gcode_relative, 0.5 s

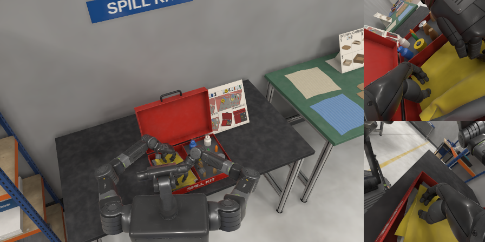R 405 -18 39, -3 8 -100, -37 92 9, 18, tips 15 30 124, 24 63 125, 6 63 125, -10 40 66, -21 39 60. L 555 52 44, -3 6 -100, -37 93 7, 18, tips 15 -30 124, 24 -64 126, 6 -64 126, -10 -40 66, -21 -39 60. Base. Camera -533 -98 1484, 70 3 -71, 0 -100 -5

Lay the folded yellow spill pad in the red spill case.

T1 G91 G1 X-7.8 Y2.2 Z-0.2 A0.0 B0.0 C0.0 S17.8
T1 M100 (thumb) 0.0 1.0 0.0
T2 G91 G1 X-6.8 Y1.1 Z-2.3 A0.0 B0.0 C0.0 S18.6
